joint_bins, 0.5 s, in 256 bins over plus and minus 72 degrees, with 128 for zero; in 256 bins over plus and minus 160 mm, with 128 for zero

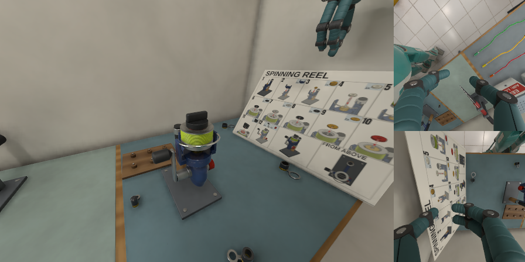R joints -44 86 76 102 103 -114 -73, 208 -571 318, 2 5 -100, 24 97 5, 26, tips 0 -48 145, 12 -5 136, -12 -5 136. L joints 92 105 -57 127 -60 100 80, 292 339 334, 1 0 -100, 85 53 1, 47, tips 0 27 145, 12 -26 147, -12 -48 147. Torso joints 486. Base. Head -46 26. Camera 172 -66 273, 63 -65 -43, -72 -70 0

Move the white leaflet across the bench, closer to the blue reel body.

120 128 123 106 120 137 102 53 128 128 128 128 128 128 128 128 128 128 129 128 128 128 128 128 95 128 128 128 128 128 128 128 128 128 127 128 128 128 128 128
